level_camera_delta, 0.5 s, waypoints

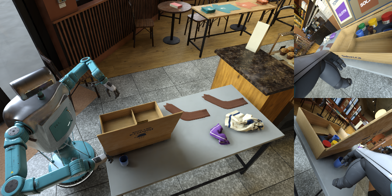R -274 1035 471, 9 99 9, 75 -13 65, 56, tips 15 11 125, 21 82 126, 4 83 125. L -298 1005 1037, 0 100 0, -95 0 31, 40, tips 15 -19 124, 21 -74 125, 4 -74 125. Base. Camera 1162, -1 70 71, 100 2 0

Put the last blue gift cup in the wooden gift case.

R606535556500477498500t500500500i500500500m499500500 L500500500500500500499t500501500i500501500m500501500
